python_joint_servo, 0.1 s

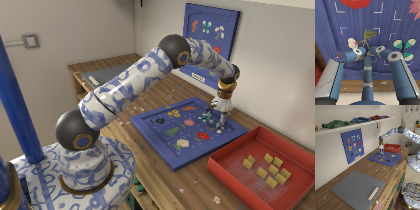R joints 7 53 6 68 -5 59 -57, 648 -29 31, 0 1 -100, 55 84 1, 10, tips 0 -13 147, 12 7 147, -11 6 147. Torso joints 493. Base. Camera -29 -462 593, 51 68 -53, 81 -59 3
arm.servo_j([0.114, 0.926, 0.112, 1.178, -0.094, 1.038, -0.991])
arm.gripper.move(0.010)
arm.move_thumb(0.000, -0.013, 0.147)
arm.move_index(0.012, 0.007, 0.147)
arm.move_middle(-0.011, 0.006, 0.147)
torso.move(0.493)
base.move(0.000, 0.000, 0.000)

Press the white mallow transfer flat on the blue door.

arm.servo_j([0.116, 0.875, 0.115, 1.292, -0.092, 0.976, -0.983])
arm.gripper.move(0.009)
arm.move_thumb(0.000, -0.014, 0.148)
arm.move_index(0.011, 0.006, 0.147)
arm.move_middle(-0.011, 0.006, 0.146)
